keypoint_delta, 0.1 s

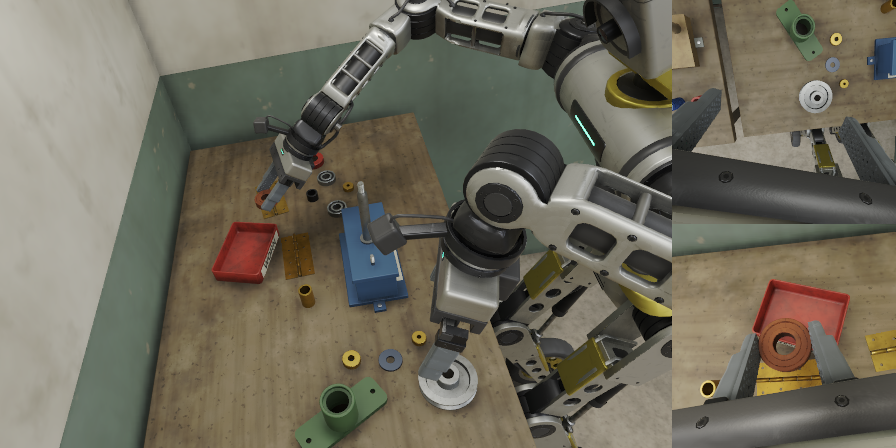R -238 693 774, -66 73 -19, -27 0 96, 45. L 43 481 316, -27 96 6, 22 0 98, 110. Base. Camera 1648, -10 71 70, 99 14 0

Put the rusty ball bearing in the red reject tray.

R464536491485496523500496506 L500500500 B500500500
